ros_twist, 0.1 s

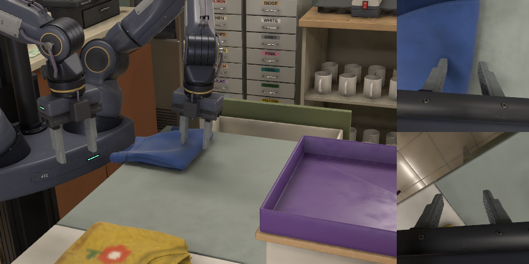R 432 -119 288, 0 0 -100, 1 100 0, 59. L 419 200 197, -10 -5 -99, 90 42 -11, 46. Base. Camera 1351 -613 760, -69 61 -40, 68 74 -4

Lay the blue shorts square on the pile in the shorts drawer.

right_twist: {linear: {x: 0.000, y: 0.000, z: 0.000}, angular: {x: 0.00, y: 0.00, z: 0.00}}
right_gripper: {position: 0.059}
left_twist: {linear: {x: -0.001, y: -0.002, z: -0.008}, angular: {x: -0.01, y: 0.04, z: 0.00}}
left_gripper: {position: 0.046}
cmd_vel: {linear: {x: 0.000, y: 0.000}, angular: {z: 0.00}}
